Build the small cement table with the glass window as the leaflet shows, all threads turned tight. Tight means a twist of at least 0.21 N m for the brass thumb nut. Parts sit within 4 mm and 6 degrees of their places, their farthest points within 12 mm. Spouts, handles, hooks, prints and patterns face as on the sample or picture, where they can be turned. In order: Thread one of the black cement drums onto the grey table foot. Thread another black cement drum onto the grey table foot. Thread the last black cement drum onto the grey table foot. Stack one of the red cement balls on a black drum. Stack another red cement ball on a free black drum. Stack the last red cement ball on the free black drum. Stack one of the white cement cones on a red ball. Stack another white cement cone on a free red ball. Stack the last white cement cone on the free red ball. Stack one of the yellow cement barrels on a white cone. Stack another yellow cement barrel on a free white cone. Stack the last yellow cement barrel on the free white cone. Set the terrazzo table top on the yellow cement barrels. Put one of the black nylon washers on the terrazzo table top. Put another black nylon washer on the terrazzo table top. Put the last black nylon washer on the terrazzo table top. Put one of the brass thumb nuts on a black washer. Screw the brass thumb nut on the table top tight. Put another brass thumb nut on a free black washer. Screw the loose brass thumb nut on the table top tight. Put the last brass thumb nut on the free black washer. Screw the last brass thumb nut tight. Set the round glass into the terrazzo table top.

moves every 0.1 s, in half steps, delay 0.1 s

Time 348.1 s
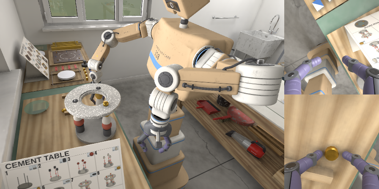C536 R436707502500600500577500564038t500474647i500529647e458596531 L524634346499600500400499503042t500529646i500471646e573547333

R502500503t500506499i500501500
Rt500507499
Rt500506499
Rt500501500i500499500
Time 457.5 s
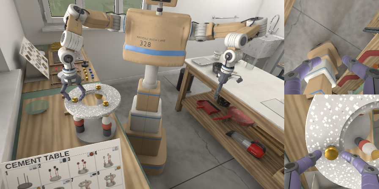C536 R426642426500600500594500534039t500472646i500528647e423554478 L621634445500600500449499414042t500529646i500471646e657547481

R501498504500390500500e507508492
R501498504500388500500
R501498504500388500500e506502495
R500496503500388500500e506504495
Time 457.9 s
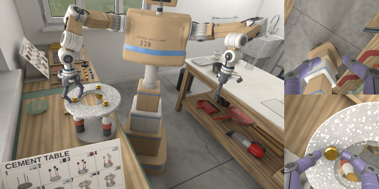C536 R426642426500600500540500592039t500472646i500528647e424554478 L620634445500600500449499414042t500529646i500471646e657547481

R498498504500390500500e505510494
R501498504500388500500
R501498504500390500500e506502495
R501496502500386500500
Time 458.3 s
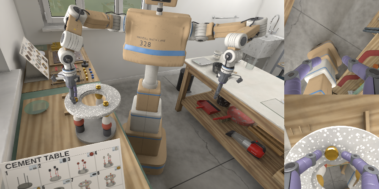C536 R426642426500600500452500588039t500472646i500528647e424554478 L620634445500600500449499414042t500529646i500471646e657547481

R500498503500388500500e505502496
R500496503500390500500e503504498
R499498506500398500500
R501498504500434500500
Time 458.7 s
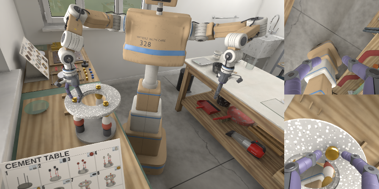C536 R426642426500600500407499536039t500472646i500528647e424553478 L621634445500600500449499414042t500529646i500471646e657547481

hold
R500496503500496500500
hold
R498498504
